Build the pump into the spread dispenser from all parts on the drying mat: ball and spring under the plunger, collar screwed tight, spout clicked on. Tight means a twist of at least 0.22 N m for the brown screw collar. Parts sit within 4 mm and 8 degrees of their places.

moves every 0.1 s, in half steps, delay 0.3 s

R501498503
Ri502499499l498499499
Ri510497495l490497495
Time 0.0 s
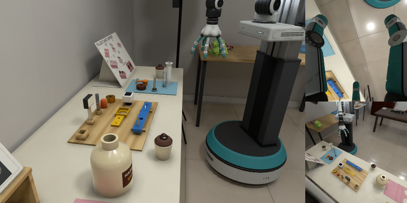C525 R577568564500600500520500402158t500410647i585472647m553573647r447573647l415472647e636432603

Ri519494489l481494489
Ri518494489l482494489
Ri516495489l484495489
Ri512496491l488496491
hold
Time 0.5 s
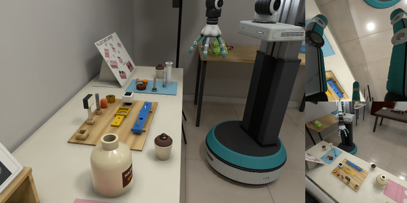C525 R577568564500600500520500402158t500410647i598468640m553573647r447573647l402468640e636432603

hold
hold
R498498504499500502500t500504500m498497500r502497500
R495498507498502504500t500507500m496494500r504494500
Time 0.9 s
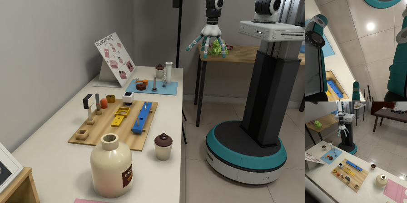C525 R577568564500600500520500402158t500410647i613463629m553573647r447573647l387463629e636432603

R489500511497504503500t500510500m494492500r506492500
R486500512496504505500t500510500m494492500r506492500
R481500514494504508500t500509500m494492500r506492500
R479498515494506510500t500507500m494491500r506491500
R475498518492506514500t500505500m494491500r506491500
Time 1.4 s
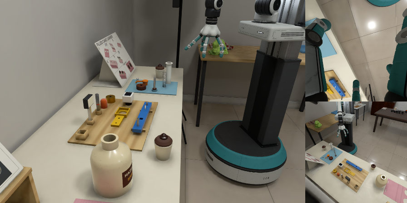C525 R576568565499600499518499402149t500417647i613463629m549567647r451567647l387463629e636432604

R473500519491506516500t500505500m494491500r506491500
R469502522490508520500t500506500m493491500r507491500
R466502525489510521500t500507500m493491500r507491500
R463502526489508521500t500508500m493491500r507491500
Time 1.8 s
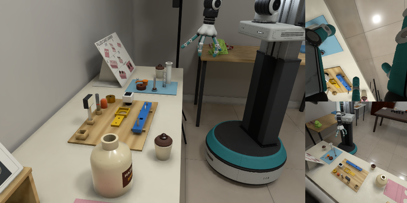C525 R570569568490599494515495401123t500428647i613463629m540555647r460555647l387463629e636431606

R461500525490508520500t500508500m493491500r507491500
R461502525493508517500t500508500m493491500r507491500
R461502525494508515500t500508500m493491500r507491500
R461502527495508513500t500509500m497495500r503495500
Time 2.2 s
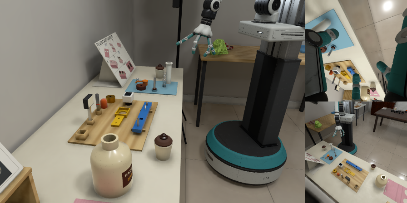C525 R563569572477596488510490401102t500436647i613463629m533546647r467546647l387463629e636430609

R461500527496508509500t500510500m497496500r503496500
R459502526498508504500t500510500
R458502524500508500500t500503499m498497499r502497499
R458502524502508494500t500510497i498501502m494492497r506492497l502501502
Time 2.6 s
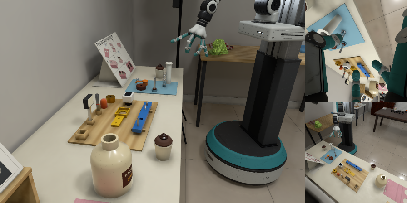C525 R553570577465592485505485401078t500447647i613463629m526536647r474536647l387463629e633431611

R460500524504508491500t500503500i500501500m500500499r500500499l500501500
R459500526505506489500t500504500m499498500r501498500
R459500526506506485500t500499501i501499499m503504501r497504501l499499499
R457500525506506481500i501499499l499499499
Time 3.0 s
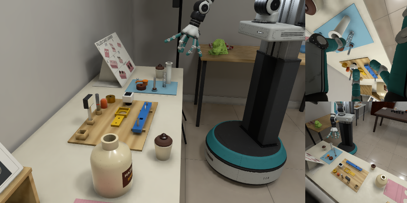C525 R543571582466593487499486401063t500457645i612464630m522531645r478531645l388464630e628434611

R456502523507508479500
R459506522507506477500
R463508521507504477500
R471516518506504481500
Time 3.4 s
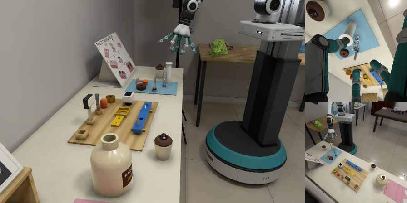C525 R534571587477597493493491401067t500458646i613463629m524533646r476533646l387463629e621439612

R479522513504504484500
R487526510504502486500
R493524506502502490500
R498522504500500494500
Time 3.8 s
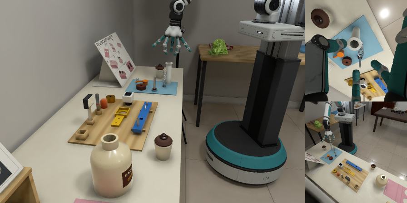C525 R527575591493600498488497401068t500458646i613463629m525534646r475534646l387463629e611448612

R501518503
R501514503
R501510503500500500500
hold
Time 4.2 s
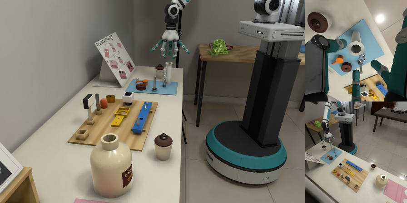C525 R526580592500600500488500401068t500458646i613463629m525534646r475534646l387463629e605455611

R502500501
R502498501
hold
hold
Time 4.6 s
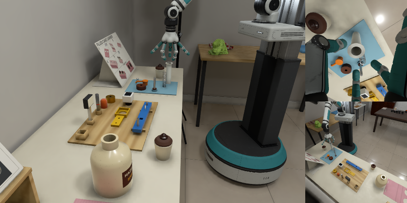C525 R526582592500600500488500401068t500458646i613463629m525534646r475534646l387463629e604456611

hold
R503496503
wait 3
R501512503t500503500m499498500r501498500
R501526503t500504500m498497500r502497500
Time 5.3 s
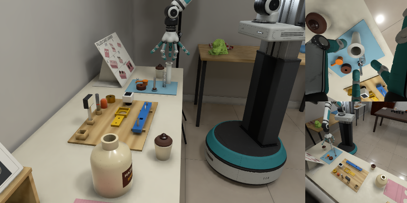C525 R526582592500600500488500401068t500458646i613463629m525534646r475534646l387463629e604456611

R501534503t500504500
R499534502t500504500m498497500r502497500
R502532501t500504500m498497500r502497500
R502526501t500505500m497496500r503496500
R501518503t500507500m495494500r505494500
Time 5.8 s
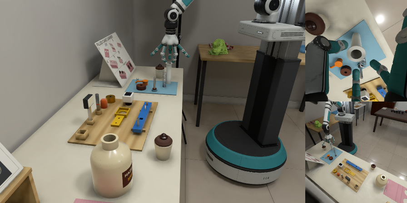C525 R526587592500600500488500401062t500461646i613463629m523532646r477532646l387463629e602459611

R501508503t500509500m494492500r506492500
Rt500511500m494491500r506491500
Rt500511500m493491500r506491500
Rt500502499m499499499r501499499
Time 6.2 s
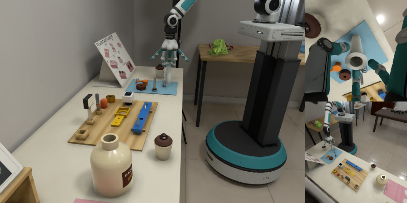C525 R525593592500600500488500401051t500467646i613463629m520528646r480528646l387463629e600462610

Rt500505498i498501502m497496498r503496498l502501502
Rt500510494i495502505m495492495r506493495l505502505
Rt500512494i493502506m494491495r507491495l507502506
Rt500510495i493502506r506492496l507502506
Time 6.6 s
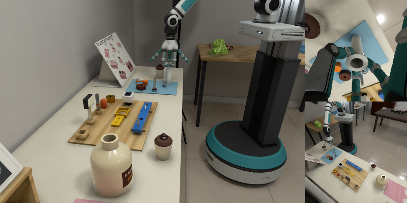C525 R526593592500600500488500401031t500478647i613463629m514520647r486519647l387463629e600463610

R501498503i494502505m494492496l506502505
R501496503i494502505l506502505
R501482503i495502504l505502504
R502464501
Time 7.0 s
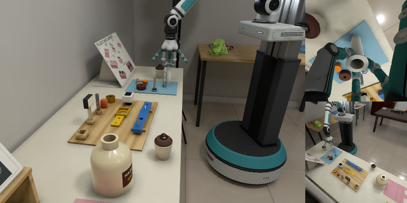C525 R525593592500600500488500401028t500480645i607465635m514518645r487518645l393465635e600463610

R506440492502498501500
R510424476503496499500
R518424440501488498500
R526432407500482500500
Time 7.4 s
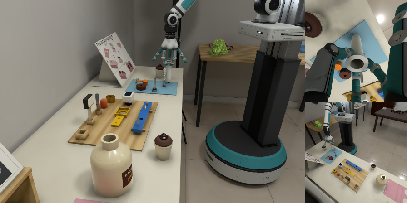C525 R525590591500600499488499401028t500480645i601467639m514518645r486518645l399467639e601461610

R529440389500478500500
R530442387500478500500
R531442389498478499500
R533442390498478499500t500508496i499500500m492491495r506496497l501500500
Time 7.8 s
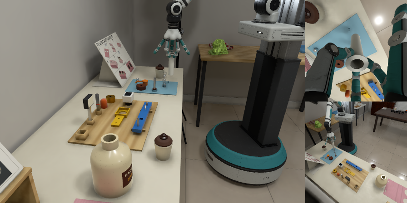C525 R529575579500600500496500400028t500480645i600468640m514518646r486518645l400468640e608453606

R531442387498480499500
R531442387500480500500
R528446395500482500500i496501502m493490494r505497497l504501502
R525452409498484499500i494502503l506502503
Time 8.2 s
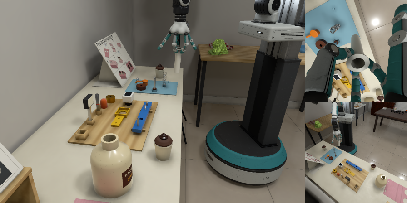C525 R534564558500600500510500400026t500480645i600468640m514519646r487516645l400468640e615450596

R520464430498486499500
R515474454498490499500i495502503l505502503
R509486478i495502502m494490494l505502502
R504492495
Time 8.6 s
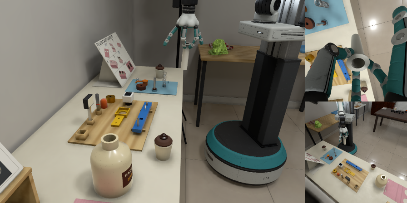C525 R541552532500600501525501403027t500480645i596469642m513519646r488517645l404469642e619452588

hold
hold
hold
R501498503
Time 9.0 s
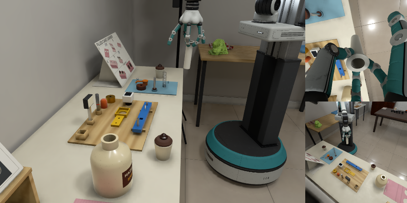C525 R543549525500600500530500404027t500480645i590471645m514519646r488517645l410471645e620453585

B503504500
B507509500
B511515500
B516520500
B520525500
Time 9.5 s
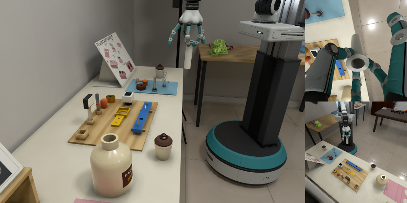C525 R543548525500600500529500404027t500480645i589471645m514518646r488517645l411471645e619453585

B524530500
Rm493490494r505497498 B527535500
B530540500
B534544500
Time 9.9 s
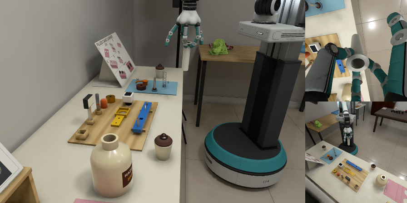C525 R538549515500600500529500404027t500480645i589471645m514518646r488517645l411471645e614453575

B537547500
B539550500
B541553499
B543555499
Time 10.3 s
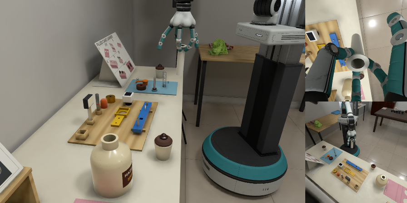C525 R529549497500600500529500404027t500480645i589471645m514518646r488517645l411471645e605453556

B544556500
B545558500
B545559500
B545558500
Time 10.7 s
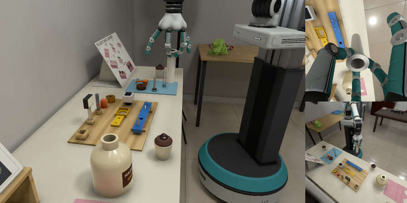C525 R516549472500600500529500404027t500480645i589471645m514518646r488517645l411471645e593453531

B545557500
B544557500
B542555500
Rt501508496m492490494 B541553500
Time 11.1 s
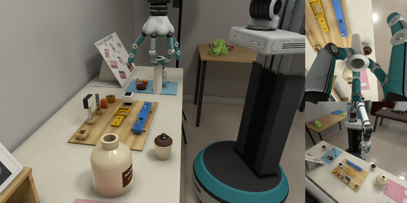C525 R504549447500600500529500404027t500480645i589471645m514518646r488517645l411471645e579453503

B539550500
B537547500
B534543500
B530539500
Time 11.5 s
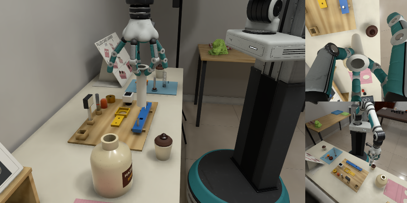C525 R489549416500600500529500404027t500480645i589471645m514518646r488517645l411471645e566453476

B527535499
Rt501508496m491489493 B523530499
B519525500
B515520500
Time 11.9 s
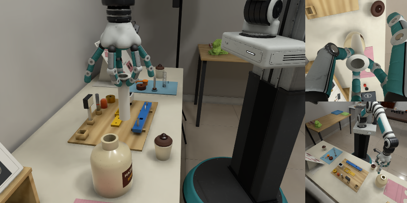C525 R480549397500600500529500404027t500480645i589471645m514518646r488517645l411471645e555452455

B511514500
B507508500
hold
hold
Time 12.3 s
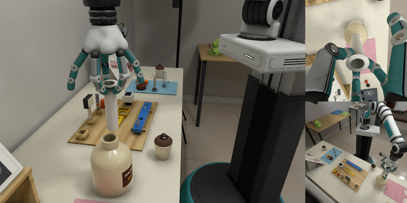C525 R472549383500600500529500404027t500480645i589471645m514519646r488517645l411471645e549452443

hold
hold
hold
hold
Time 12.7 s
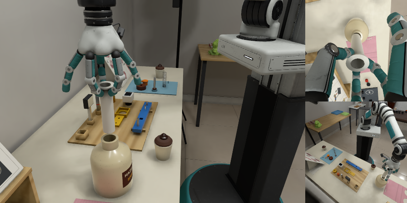C525 R471549381500600500529500404027t500480645i589471645m514519646r488517645l411471645e548452440

Rt501508496r504497498
hold
hold
R501506503498500499500
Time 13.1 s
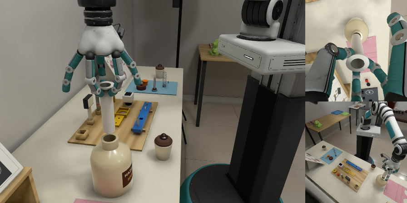C525 R471549380500600500529500404027t500480645i589471645m514519646r488517645l411471645e547453440

R501516503494500500500t501508496m491488492
R500522504494498500500t501508496
R500518504494498500500t501508496
R500514504
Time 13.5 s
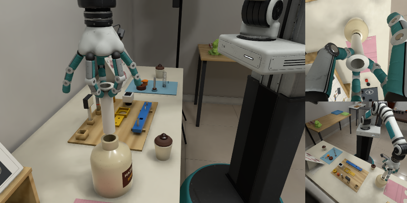C525 R471550380500600499529499404027t500480645i589471645m514519645r488517645l411471645e547453440

R503510503
R503506503
R501506503
hold
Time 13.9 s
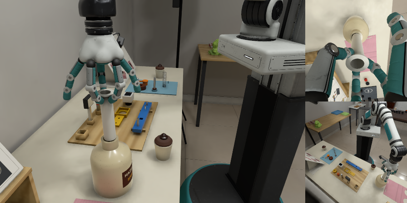C525 R471554380501600495530495405027t500480645i589471645m514518645r487517645l411471645e546453441

R503504503
hold
hold
R506498502498500504500
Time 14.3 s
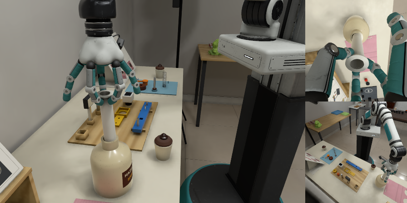C525 R470555380501600495530495405026t500480645i589471645m513518645r487517645l411471645e546454440

R506492502500500506500
R506496502t501508496r505499499
R504500502
R501504503499500502500
R501506503
R503506503
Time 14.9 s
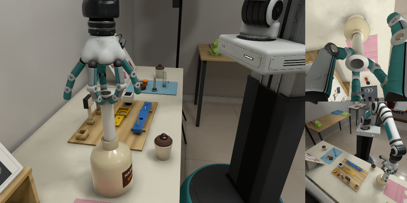C525 R471554380498600495530496405027t500480645i589471645m513518645r487517645l411471645e547452441

hold
Rt501509496m493489494r504497498
hold
hold
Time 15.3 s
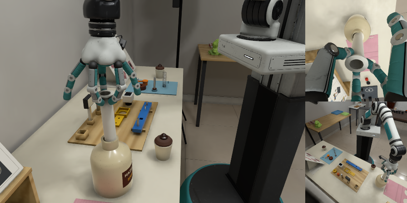C525 R471555380497600495530496405027t500480645i589471645m513518644r488518645l411471645e548452441

R504498502500500504500
R506492502500500506500t501509496r503496498
R506496502
R503500503t501505497m496492496r501499499
R501504503499500502500t501505497
R501506503t501506497m496491496r501498499
Rt501508497r502497499
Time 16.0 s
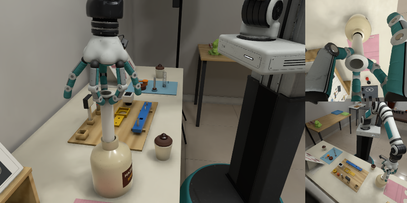C525 R471554380494600495530497405027t500479645i589471645m513518645r488518646l411471645e549451441

R501506503t501509496m495490495r503496498
Rt501510495
Rt501510495
R503504503t501510496
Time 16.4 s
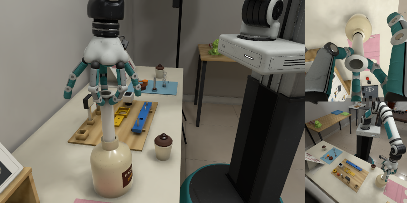C525 R471555380493600494530497405027t500479645i589471645m513518644r488517645l411471645e549450441

R504500502
R504494502
R502492501503500499500
R502492501504500500500
Rt501510494m496489495r503495497
hold
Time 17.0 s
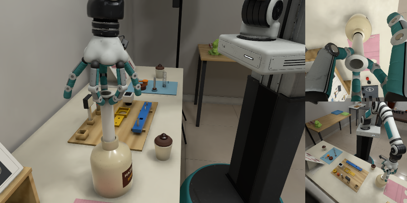C525 R471554380493600495530497405027t500479646i589471645m513518644r488518645l411471645e549450441

hold
hold
R500498504501500498500
R500498504502500494500
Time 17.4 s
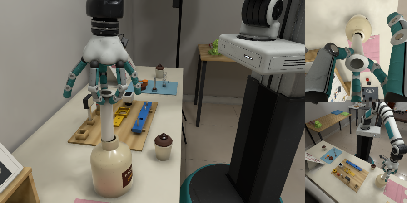C525 R471554380494600497530499405027t500479645i589471645m514518645r488517645l411471645e549451441

R500498504500500494500
R501498503500500494500
Rt501510495m495490495r502495498
R501498503
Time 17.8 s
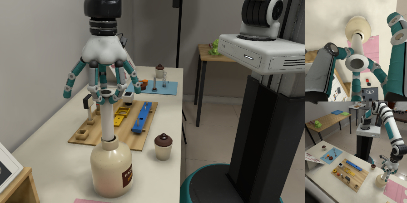C525 R471554380496600498530499405027t500479645i589471645m514518645r488517645l411471645e548452440

hold
hold
R502496501
R502498501
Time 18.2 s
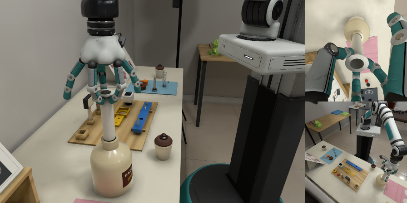C525 R471554380498600498530498405027t500479645i589471645m514518645r488517645l411471645e547453440

R502500501
R502502501
R502504501
R503506503t501510495r501495497
Rt501510495
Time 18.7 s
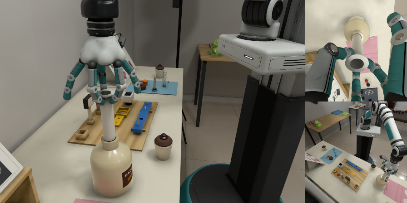C525 R471554380498600498530498405027t500479645i589471645m514518645r488517645l411471645e547453440

Rt501510495
Rt501510495r502495498
Rt501510495
R501500503t501510495
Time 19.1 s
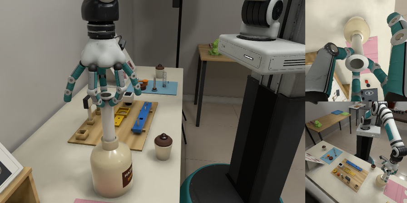C525 R471556380498600498530498405027t500479645i589471645m513518645r487517645l411471645e547454440

R501516503t501510495
R501534503t501510495
R503554503t501510495
R503564503498500499500t501510495
R503572503t501510495
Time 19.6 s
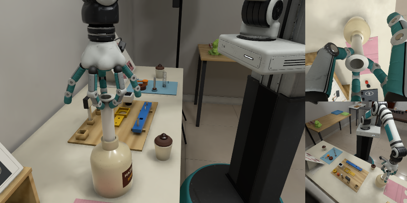C525 R471558380498600498530498405027t500479645i589471645m513518645r487517645l411471645e546454439

R500568504t501510495
R501558503t501510495
R501544503t501508497m496492497r501496499
R501524503t500503499m499497499r501499500
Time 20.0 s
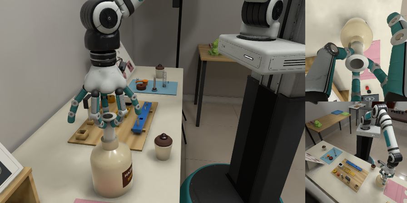C525 R471573380499600497530498405027t500479645i589471645m513518645r487517645l411471645e543460437

R503508503t500499500m501500500r500501500
R501500503m501500499
Rt500499499m501500499r499501499
R501498503m500501499
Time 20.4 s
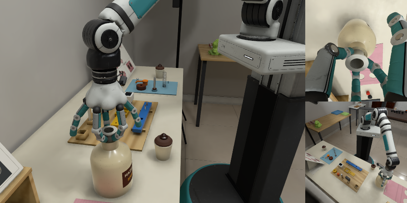C525 R471581380499600497530498405028t500479646i589471645m514518645r487518646l411471645e541465435

R503500503t500496500i503499499m502503500r497503500l497499499
Rt500491501i510497495m504507501r495506501l490497495
Rt500490501i513496493m506508501r494508501l487496493
R502500501i513496492m504507501l487496492
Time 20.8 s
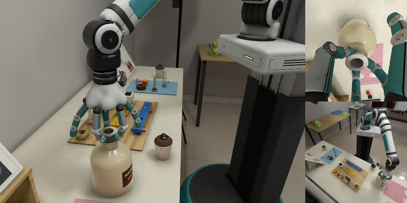C525 R471582380499600497530498405031t500477645i589471645m515520645r486519645l411471645e541465435

Ri512496491l488496491
R501500503i510496492m501501501r499502501l490496492
Rt500499501i508497494l492497494
Rt500499500i505498496l495498496
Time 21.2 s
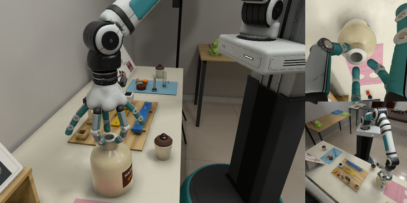C525 R471582380499600497530498405050t500467646i603467637m520527646r480526646l397467637e541465435

Rt500499500
R501496503t500502500i501500499m499499500r501498500l499500499
R501482503t500506500m497496500r503496500
R501464507500502500500t500509500m495493500r505493500
R503452529499506502500t500510500m493491500r505494500
